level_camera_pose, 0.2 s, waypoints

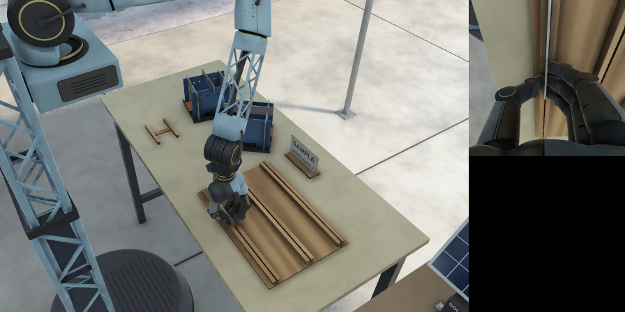R -19 1049 880, 4 100 3, 85 -5 53, 0, tips 0 -13 176, 30 7 178, 0 8 177, -30 8 177. Camera 1940, 0 67 74, 100 0 0
R495762470504600503585495553000t500500500i500500500m500500500r500500500

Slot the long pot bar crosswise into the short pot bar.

R495756471504600503585495553000t500526486i500487494m500488495r500488495
